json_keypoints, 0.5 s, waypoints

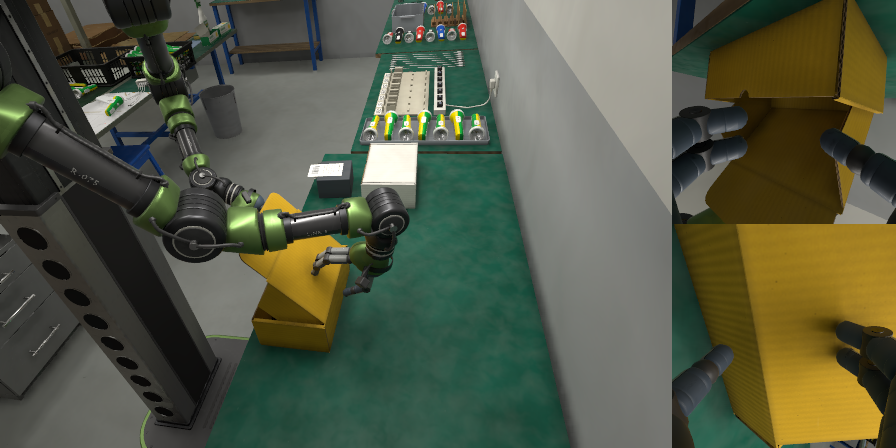R 479 -15 117, -76 2 -64, -64 1 76, 79, tips 0 -49 145, 12 47 146, -12 49 147. L 284 110 120, 62 -64 -45, 72 70 -1, 50, tips 0 34 131, 12 -33 133, -12 -33 132. Base. Camera 669 -631 796, -20 75 -63, 98 17 -11
{"right": {"points": [570.5, -16.7, 193.9, 510.8, -15.4, 78.5, 446.7, -14.0, 154.5], "thumb": [0.0, -48.7, 145.5], "index": [11.5, 46.9, 146.1], "middle": [-11.5, 48.6, 146.8]}, "left": {"points": [209.6, 187.3, 174.2, 309.2, 134.7, 119.9, 258.9, 85.7, 120.6], "thumb": [0.0, 34.2, 131.3], "index": [11.5, -33.1, 132.5], "middle": [-11.5, -33.1, 131.7]}, "base": [0.0, 0.0, 0.000]}

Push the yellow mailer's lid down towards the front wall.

{"right": {"points": [537.9, -17.3, 206.1, 507.5, -16.6, 79.8, 426.9, -14.6, 138.6], "thumb": [0.0, -48.1, 145.3], "index": [11.5, 47.9, 147.0], "middle": [-11.5, 48.1, 146.8]}, "left": {"points": [181.4, 137.1, 246.9, 229.6, 87.3, 142.8, 183.1, 40.6, 167.4], "thumb": [0.0, 35.2, 131.2], "index": [11.5, -33.3, 132.4], "middle": [-11.5, -33.2, 131.6]}, "base": [-0.2, 0.0, 0.000]}
